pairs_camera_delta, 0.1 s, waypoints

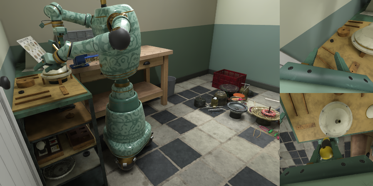R -496 -294 1093, 3 91 40, -59 -31 75, 32. L -522 -127 914, -85 41 32, 36 1 93, 56. Base. Camera 1237, -5 -91 -42

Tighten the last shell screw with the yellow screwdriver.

R: position x=-1 y=+4 z=+1 rotation rx=+1.7 ry=+27.1 rz=+12.9 grip=-32 | L: position x=-1 y=+1 z=+0 rotation rx=+0.1 ry=-0.2 rz=-0.1 | base forward=+0 left=+0 turn_left=+0.0
